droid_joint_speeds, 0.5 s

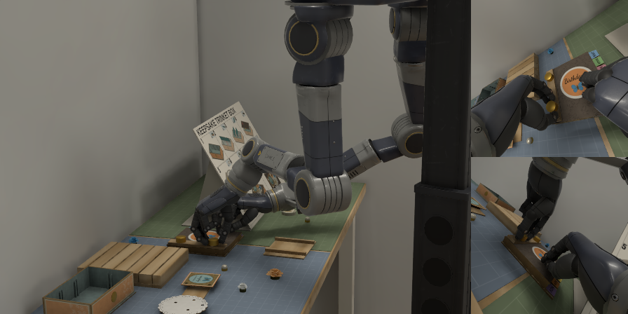R joints 53 15 -94 57 -29 28 40, 460 39 26, 40 52 -75, 47 59 66, 0, tips 15 50 121, 25 52 126, 7 54 127, -10 41 61, -22 40 56. L joints 0 0 -30 87 -34 -73 70, 425 121 39, -1 0 -100, -83 -56 1, 23, tips 15 -29 124, 24 -66 125, 6 -67 125, -10 -42 56, -22 -42 51. Torso joints 722. Base. Camera -708 1488 678, 60 -77 -24, -79 -61 -2

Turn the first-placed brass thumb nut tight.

[0.01, 0.00, -0.01, 0.00, 0.00, 0.00, 0.00, 1.00, 0.000, 0.000, 0.000, 0.000, 0.000, 0.000, 0.000, 0.000, 0.000, 0.000, 0.000, 0.000, 0.000, 0.000, 0.000, -0.39, 0.73, 0.02, -0.76, 0.55, -1.10, 1.78, 0.74, 0.000, 0.005, 0.000, 0.000, -0.002, 0.000, 0.000, 0.000, 0.000, 0.000, 0.004, 0.013, -0.001, 0.000, 0.008, 0.000, 0.000, 0.000, 0.000]
